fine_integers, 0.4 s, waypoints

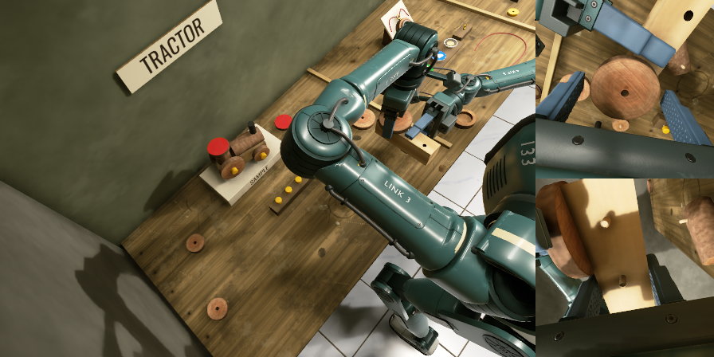R 317 -12 140, 3 100 -1, -1 0 -100, 47. L 369 -21 177, -1 -1 -100, -27 96 0, 88. Base. Camera 140 469 827, 45 -24 -86, -68 -72 -16
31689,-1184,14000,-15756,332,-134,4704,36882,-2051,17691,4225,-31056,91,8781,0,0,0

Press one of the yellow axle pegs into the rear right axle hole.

31675,-1177,14044,-15763,327,-164,3706,37135,-1794,19562,4363,-31041,93,8783,-24,1,-1
